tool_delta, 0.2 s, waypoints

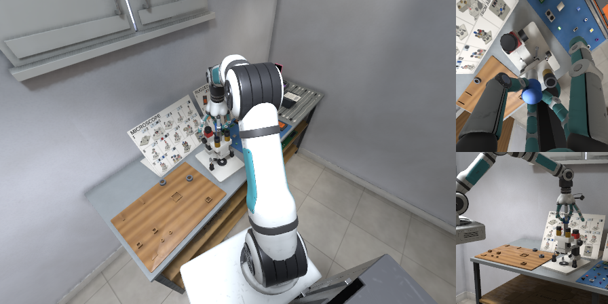R -47 614 707, -2 100 2, 65 2 -76, 30, tips 0 -22 146, 94 -30 144, 14 18 146, -14 19 146, -89 -29 145. Base. Camera 904, 0 75 66, 100 0 0

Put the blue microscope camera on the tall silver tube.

R500499500501500499486t500515493i500500500m493489494r507488494l500500500 B499500500
